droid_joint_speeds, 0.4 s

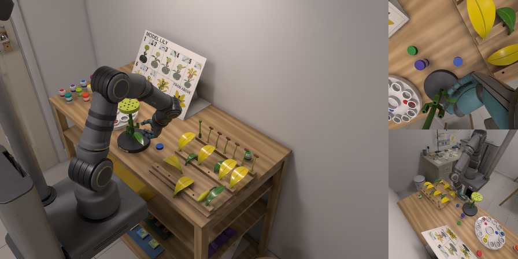R joints -15 23 -8 116 46 59 56, 394 192 111, -21 93 -30, -1 -31 -95, 18, tips 13 24 104, 18 55 105, 3 55 105. Torso joints 591. Base. Camera -240 -737 1022, 54 55 -64, 71 -70 0

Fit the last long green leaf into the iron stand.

[0.41, 0.04, -0.18, -0.16, -0.31, 0.46, -0.71, 0.77, 0.000, 0.000, 0.000, 0.000, 0.000, 0.000, 0.000, 0.000, 0.000, 0.000, 0.000, 0.000, 0.000]
